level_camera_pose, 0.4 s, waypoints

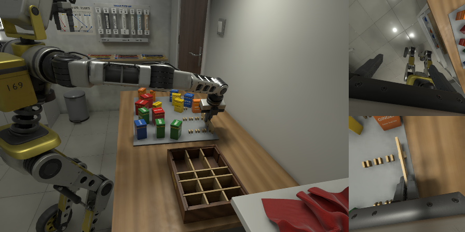R 183 463 848, -6 94 34, 98 0 18, 4. L -569 96 1117, 0 100 0, 84 0 -55, 110. Base. Camera 507, 2 47 88, 100 -4 0
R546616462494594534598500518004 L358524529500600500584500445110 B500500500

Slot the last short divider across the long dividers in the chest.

R546596460494594534598500517000
